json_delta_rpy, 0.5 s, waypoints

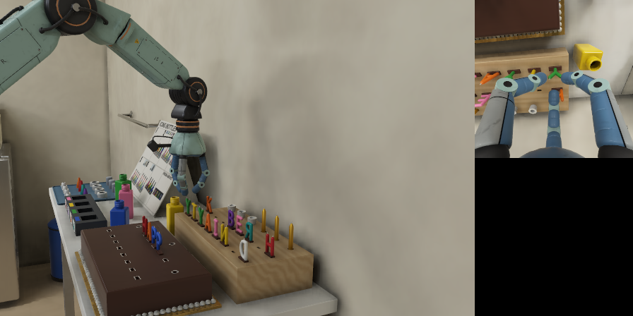R 550 172 148, -1 0 -100, 57 82 -1, 26, tips 0 -21 146, 18 11 147, -18 10 146. Base. Camera 175 -924 433, 42 89 -17, 91 -42 2

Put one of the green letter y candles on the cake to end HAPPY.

{"arm": {"position": {"x": 1.8, "y": 2.5, "z": -3.6}, "rotation": {"roll": 0.2, "pitch": -0.1, "yaw": 5.4}, "thumb": {"thumb_x": 0.0, "thumb_y": -0.1, "thumb_z": 0.0}, "index": {"index_x": 0.1, "index_y": 0.1, "index_z": 0.0}, "middle": {"middle_x": 0.1, "middle_y": 0.0, "middle_z": 0.0}}, "base": {"forward": 0.0, "left": -0.1, "turn_left": 0.0}}
